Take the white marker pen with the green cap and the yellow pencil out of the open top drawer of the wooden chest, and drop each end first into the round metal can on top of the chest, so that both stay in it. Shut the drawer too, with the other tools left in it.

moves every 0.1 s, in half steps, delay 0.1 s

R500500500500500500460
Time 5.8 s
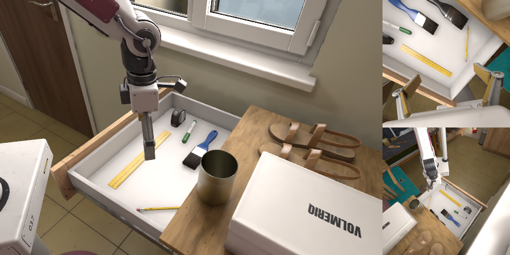C540 R478608371500600500525500403144

R506504509500500500460
R513510521500502500460
R520518534501506501500
R524522538503514503460
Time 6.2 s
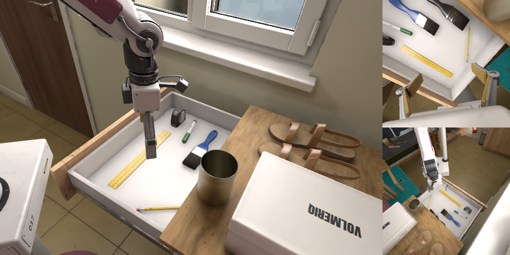C540 R479609373500600500524500403124

R524522538504524504460
R522520537506534503460
R520518534506540503460
R518518533507544504460
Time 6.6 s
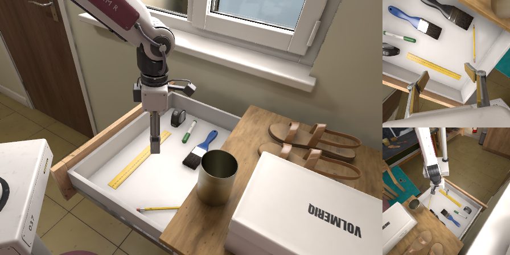C540 R483613379497600502509502400100

R518516530508544506460
R517516528508544506480
R517516528507544504500
R517516528506544506500
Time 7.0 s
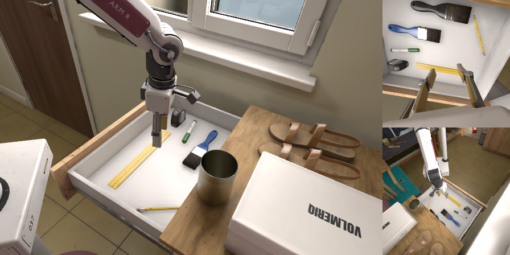C540 R486616385495600507481506402061

R517516528507544507500
R517516528507544507500
R517518528508544506500
R517516528507544504500
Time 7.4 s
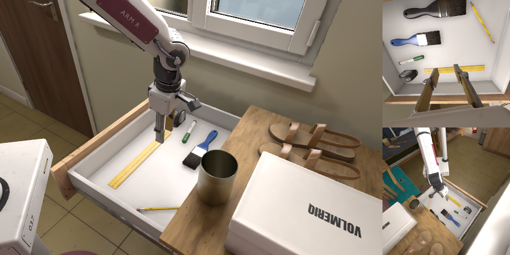C540 R489619390494599512455508411046

R517516528507544504500
R517516528507544504500
R518518530507544504500
R517518528508544506500
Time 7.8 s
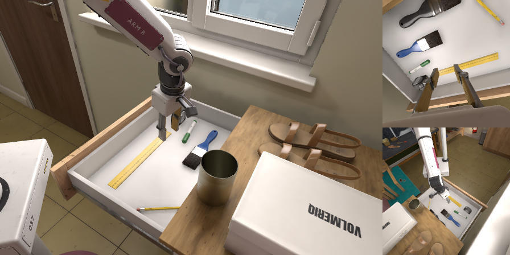C540 R492622395495598518432510427046

R517518528507544507500
R518516527507544507500
R518516527507544504500
R518518527507544504500
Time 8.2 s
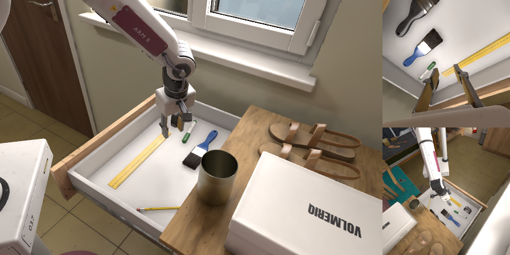C540 R495625400497597523415509449046

R517518528507544504500
R517518528507544507500
R517518528508544506500
R518518527507544504500
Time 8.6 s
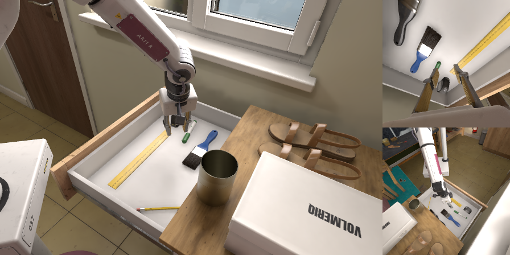C540 R498628405500596527404508474046

R518518527507544504500
R517518526506544506500
R515520527507544507500
R517520528507542504500
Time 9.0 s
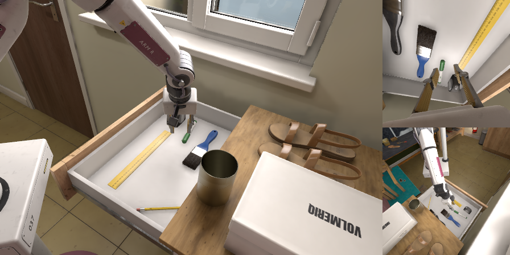C540 R501631410505595530400505502046

R517522528507540504500
R520522528506536503500
R520524528504528504500
R518530530503520503500
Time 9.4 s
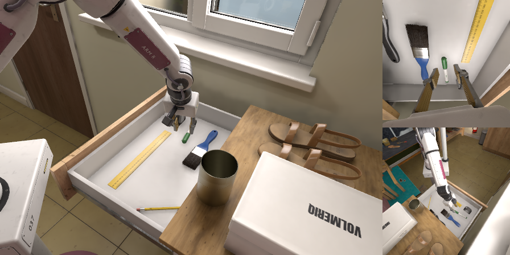C540 R505635415510594532403501526046

R515532527501512501500
R511528520
R508520511
hold
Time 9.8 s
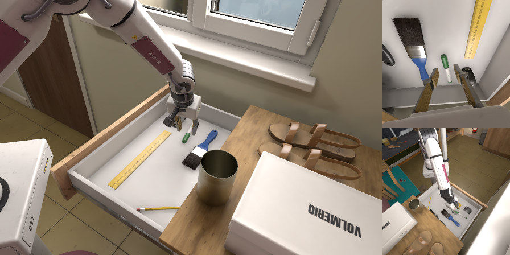C540 R507641419511594532406500533046

hold
hold
hold
R500504500
R500510500500502500500
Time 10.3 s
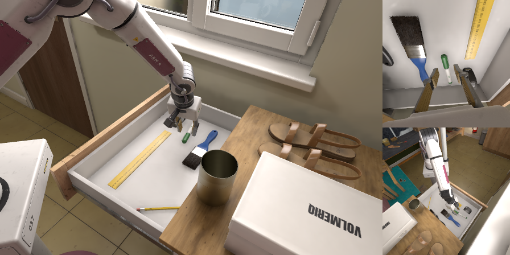C540 R508641420511594532406500533046

R499514501
R499514501500504500500
R499514501
R500514500
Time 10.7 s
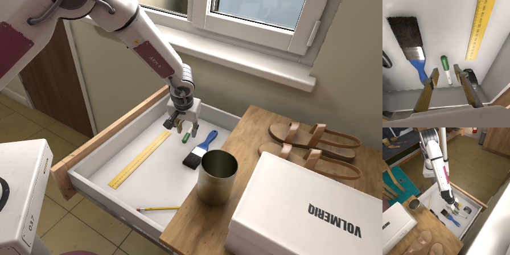C540 R507644420512594532406500534046

R500514500
R500514500
R500514500
R500514500
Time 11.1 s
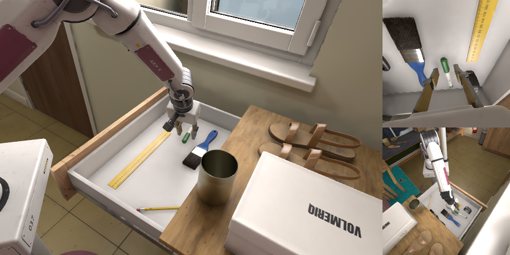C540 R507646420512594532406500535046

R500514500
R500514500
R500514500
R500514500
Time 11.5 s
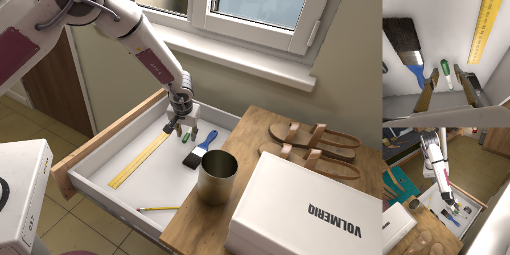C540 R507649420512594532406500535046

R500500500
hold
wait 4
R500500500500500500460
R500500500500500500460
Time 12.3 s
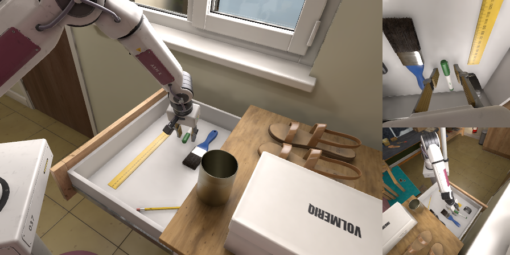C540 R507649420512594532406500535046

R500500500500500500460
R500500500500500500460
hold
hold
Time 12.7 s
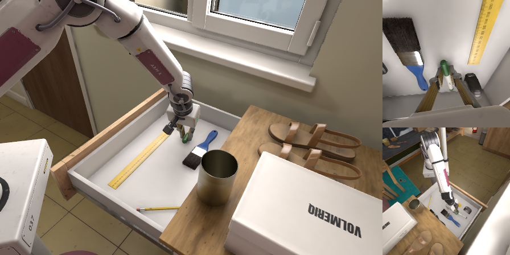C540 R507649420512594532406500535019

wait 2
R501480496
R501456490500498500500
R502428476497492497500
R503414463493486496500
R503408452486476491500
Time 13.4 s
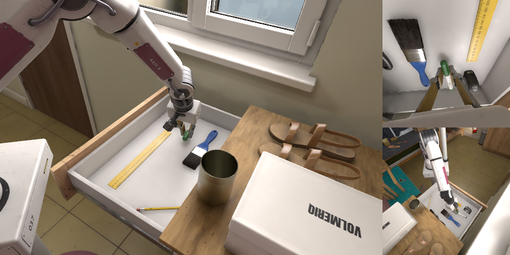C540 R508643418512594532406500533019

R505410448482470490500
R503418446476464487500
R506424446476464487500
R506428446473464487500
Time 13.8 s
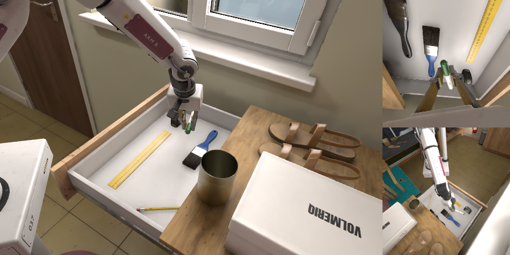C540 R508627409513596525402509517019

R506430446473466487500
R506430446472466486500
R506430446472466486500
R508432445469466486500
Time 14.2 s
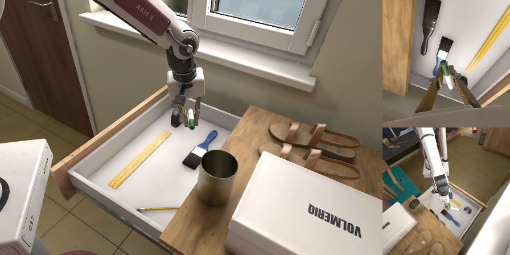C540 R509614400517598513402518493019

R508432445469468486500
R508434442468470484500
R508434442468470484500
R509436441468472484500
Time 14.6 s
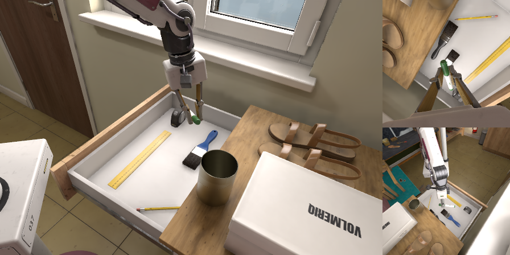C540 R511601390525597499408523469019

R509436441468472484500
R510436439468474484500
R510436439466474483500
R510436439463476483500
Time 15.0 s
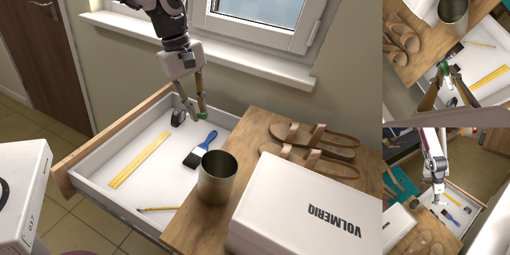C540 R512590379536592486418524449019

R510438439463476483500
R512440438463478483500
R512440435463478483500
R512442435462480481500
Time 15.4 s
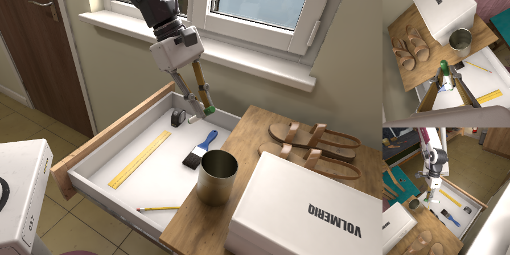C540 R514579368548583473429519432019

R515442435463480480500
R518444432463480480500
R520446427465482481500
R522450420466484483500
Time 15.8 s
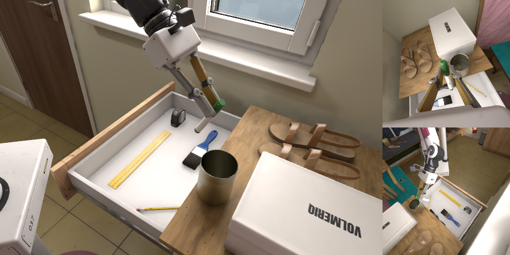C540 R517568356562570463441510420019

R526458418472488486500
R529478424482492490500
R530496437489496494500
R526514458
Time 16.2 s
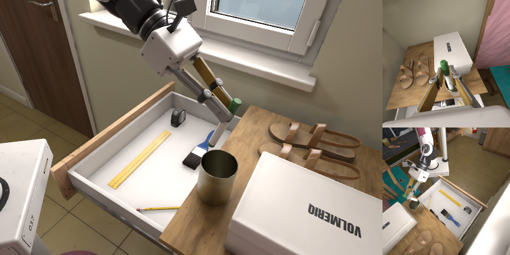C540 R521561342571557458448501414019

R519518476
R510514490
hold
hold
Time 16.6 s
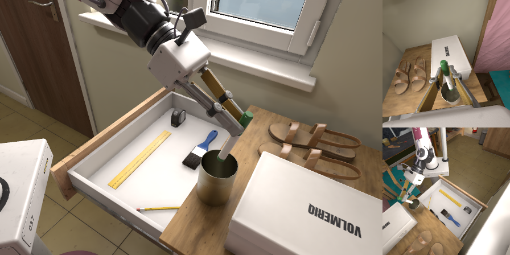C540 R525563336572555457449499414019

hold
R499518501
R497538506
R496558507
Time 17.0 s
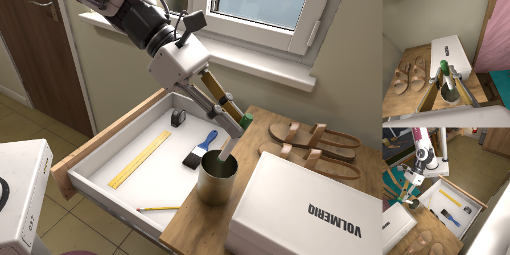C540 R525565336571555457449500414019

R494566508
R494570508
R494570508
R493564507
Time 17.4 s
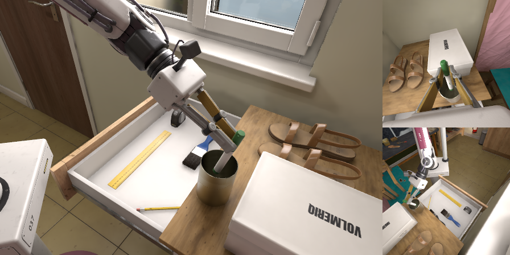C540 R524576338572555457449499414019

R494554506
R496540504
R499528504501500499527
hold
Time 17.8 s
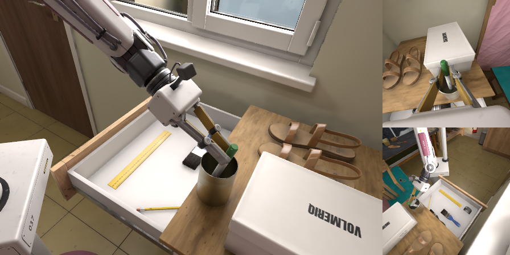C540 R523586339572555457449499414019

R499508501
hold
hold
hold
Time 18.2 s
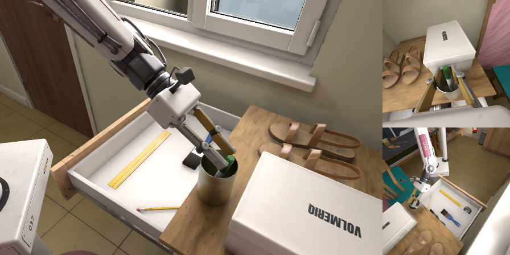C540 R523587339572555457449500414044

hold
hold
R489480506501496499500
R477462514503492497500
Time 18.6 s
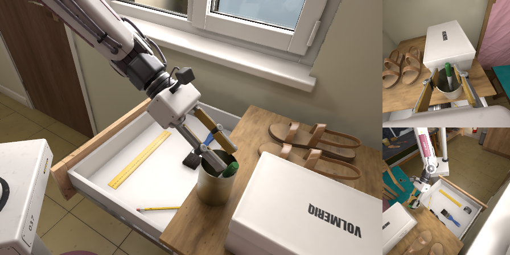C540 R523587339572555457449500414046

R460448522503488500500
R453452527504486507500
R443468528504484516500
R440492528504482524500
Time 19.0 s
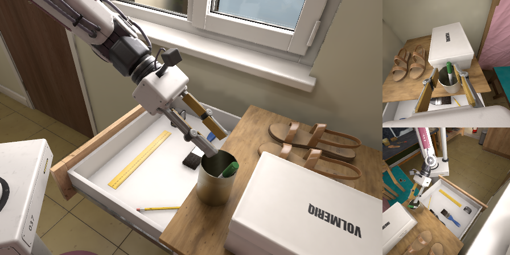C540 R516579343574557464455501411046

R440524525504480533500
R448546521504478538486
R457562517507478541500
R466570514508478540500
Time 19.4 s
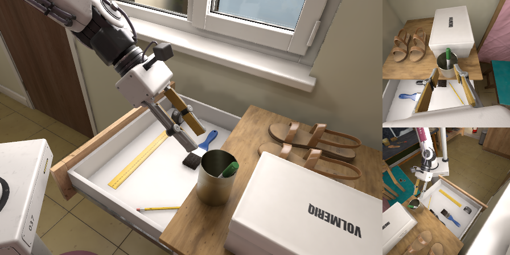C540 R506583347565571474467496406046

R473572510511478537500
R479572507512476533500
R484570504514476528500
R489566503514478523500
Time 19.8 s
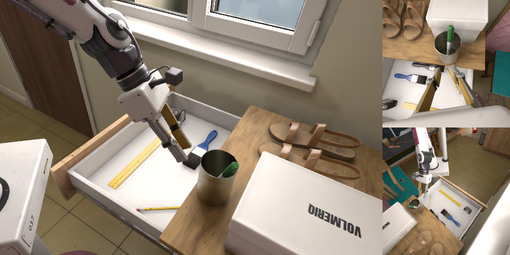C540 R501596349551585487481496402032

R493562501514480517500
R496558501514480511500
R497558500513482504500
R499560499510486499500
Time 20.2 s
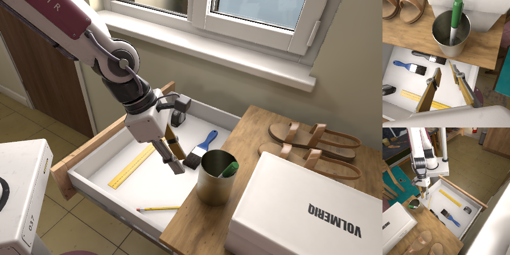C540 R500607349543590501494504400032

R500564497510490493500
R503570494510496490500
R506574494509498489500
R507570496504498487500
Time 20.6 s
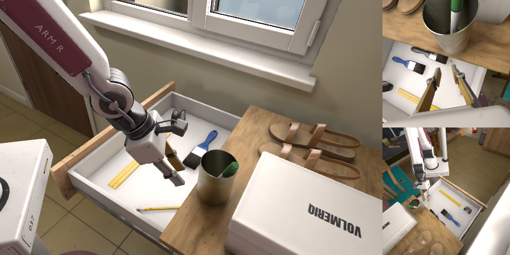C540 R500618348546588509499510401032

R507564496497494489500
R509566492489490491500
R510570490483488494500
R511572489483490500500
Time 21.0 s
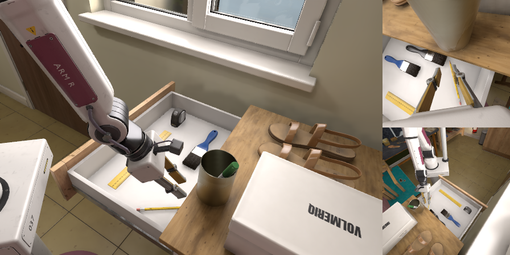C540 R502631347551585509504508400032

R513566490486494503500
R511552492
R509536494497500503500
hold
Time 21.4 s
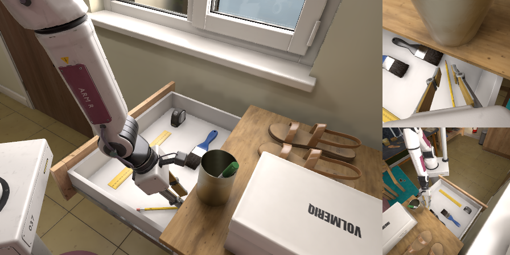C540 R504642346550586504508500400032

R501506499
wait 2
R500502500
R501506501
R504510501
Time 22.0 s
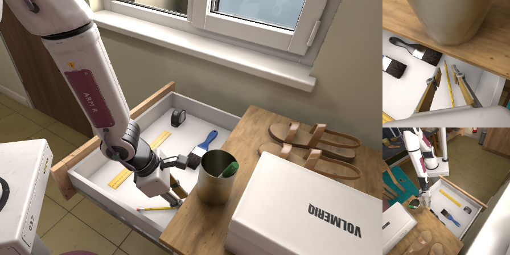C540 R504643345550587504508500400032

R504512501
R504514501
R504514501
R503514503
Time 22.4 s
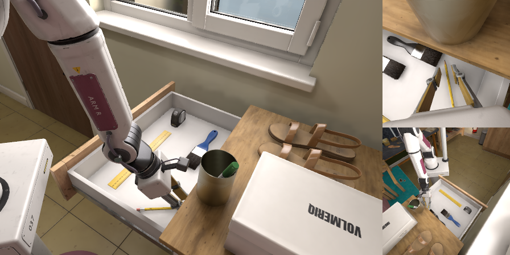C540 R505646346549587504507500400032

R501514501
R500514500
R500514500
R500512500
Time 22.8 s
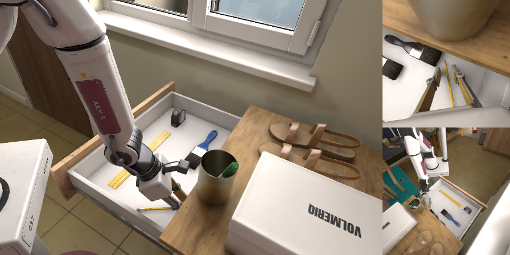C540 R505648346550587504508500400032

R500514500
R500500500
hold
hold
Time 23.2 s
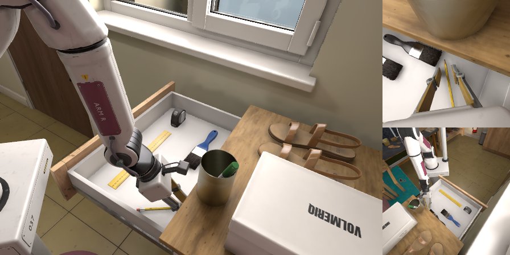C540 R505649346550587504508500400032

hold
hold
hold
R500502500
R500504500500500500468
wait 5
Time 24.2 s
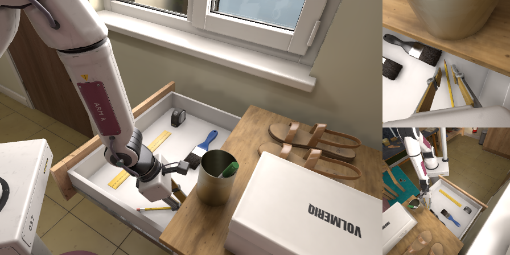C540 R505649346550587504508500400022

hold
hold
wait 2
R490484504
R480462511
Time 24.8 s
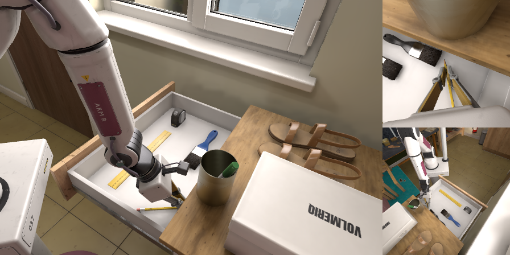C540 R505649346550587504508500400006

R469432520
R466414522499500499500
R467408521497502494500
R474412517496506490500
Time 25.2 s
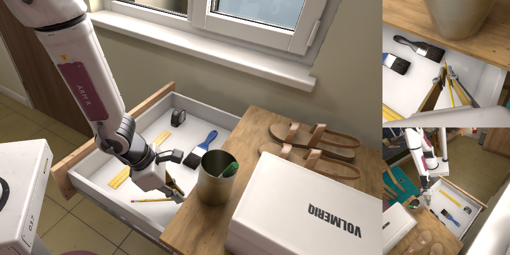C540 R501639349550586504507500400006

R483414514493510484500
R489414511490512479500
R494410508489516472500
R496406504488518467500
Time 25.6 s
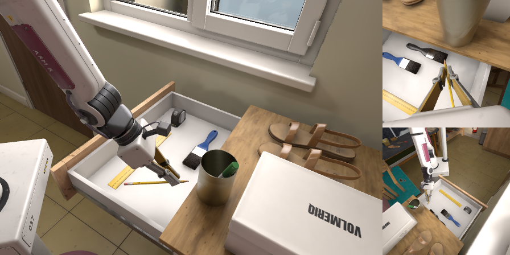C540 R497623351558582498503496400006

R500402503486522463500
R503400500485522462500
R507400499485522462500
R511400497485522462500
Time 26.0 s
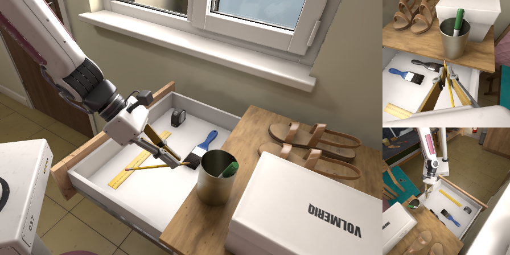C540 R497606352572567484489489401006

R516400496486522460500
R518400493486522460500
R521400490485522459500
R526400492485522459500
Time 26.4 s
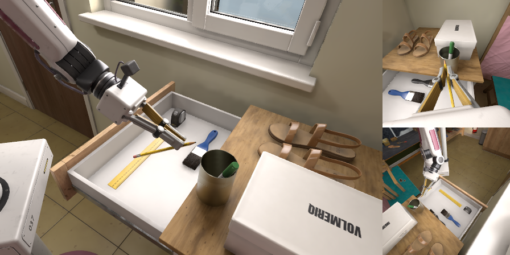C540 R499588351583547469473485405006

R528402492485522459500
R531402489485522459500
R534404486483522460500
R538404485483522460500
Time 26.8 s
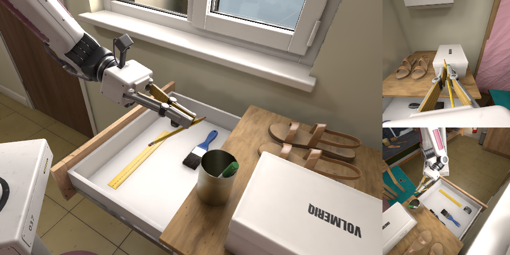C540 R503571350586523454457485411006

R541408485485522459500
R544410482485522459500
R548416481486520460500
R552422479486518463500
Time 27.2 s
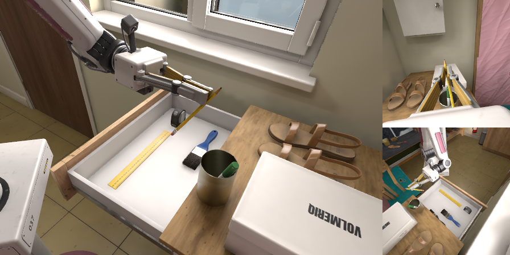C540 R510554347581499442442489419006

R555438476488516467500
R557454478489514472500
R554486478490510479500
R545514481492508483500
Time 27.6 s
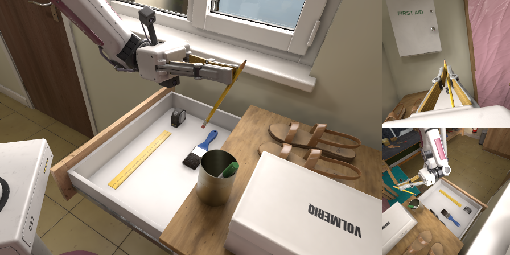C540 R519542343572478434432496427006

R534542486494506489500
R523556492497504491500
R511554494
R504542499
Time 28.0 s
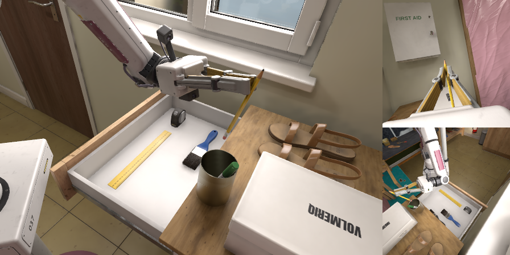C540 R526547340567470432428499430006

R500524500
hold
hold
hold
